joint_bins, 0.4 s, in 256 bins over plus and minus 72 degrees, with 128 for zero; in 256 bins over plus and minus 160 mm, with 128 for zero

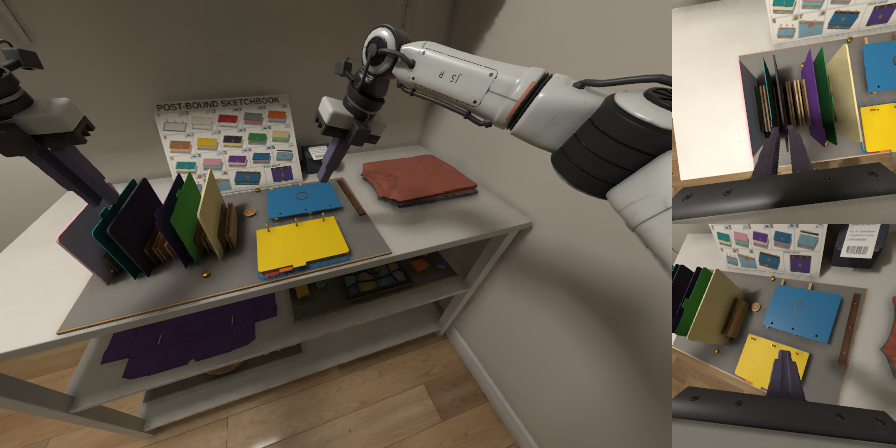R joints 102 15 -88 58 -73 75 -157, 625 -11 177, 20 40 -89, 38 -87 -31, 0. L joints 93 56 -63 81 79 -109 34, 537 410 198, 20 4 -98, 22 -98 1, 16. Torso joints 281. Base. Camera 154 -6 438, 75 -5 -66, -7 -100 0

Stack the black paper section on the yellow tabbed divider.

128 128 128 128 128 128 128 0 125 127 127 126 126 131 127 33 128 128 128 128
